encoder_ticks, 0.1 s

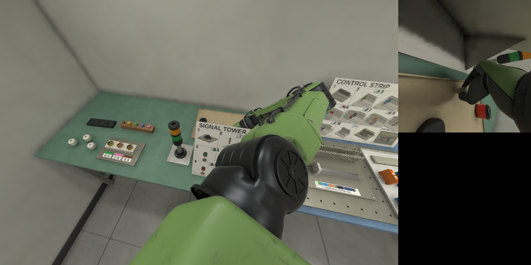R joints -59 78 75 47 -3, 251 -515 34, 52 -10 -85, 20 98 1, 3, tips 15 34 124, 16 60 125, 7 44 70, -10 40 61. Torso joints 726. Base. Head -52 54. Camera 95 -58 712, 36 -46 -81, -79 -61 0
1375,2934,2902,2577,2016,3,15,34,124,16,60,125,7,44,70,-10,40,61,726,0,0,2048,1456,2662

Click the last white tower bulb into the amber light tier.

1374,2934,2903,2575,2016,0,17,50,117,19,43,119,7,44,67,-10,40,59,726,0,0,2048,1457,2662
